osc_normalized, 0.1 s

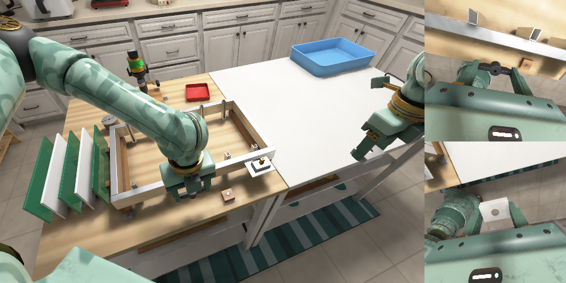R 529 -247 183, 1 0 -100, 64 -77 1, 55. L 335 135 94, 0 0 -100, 64 -77 0, 67. Base. Camera 133 5 543, 63 23 -74, 33 -94 -1

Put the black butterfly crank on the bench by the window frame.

[0.000, 0.000, 0.000, 0.000, 0.000, 0.000, 0.18, -0.001, 0.002, -0.111, 0.000, 0.000, 0.000, -0.04, 0.000, 0.000, 0.000]
